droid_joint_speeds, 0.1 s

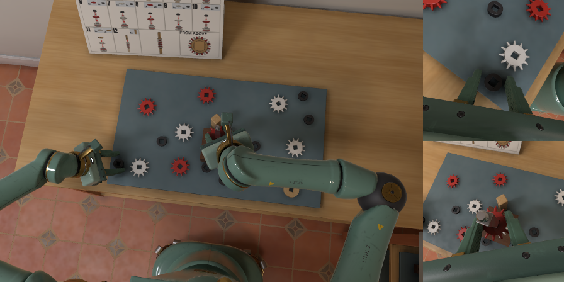R joints 95 23 -86 117 -153 93 36, 498 11 183, 50 29 -81, 52 -85 1, 39. L joints 103 80 -126 118 -89 37 -50, 416 295 30, 25 -52 -82, -90 -44 1, 41. Torso joints 278. Base. Camera 274 -21 1125, 21 5 -98, 13 -99 -2

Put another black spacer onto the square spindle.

[-0.23, 0.02, -0.14, -0.02, -0.23, -0.16, 0.10, 1.00, 0.00, 0.00, 0.00, 0.01, -0.04, -0.02, 0.08, 0.99, 0.000, 0.000, 0.000, 0.00]
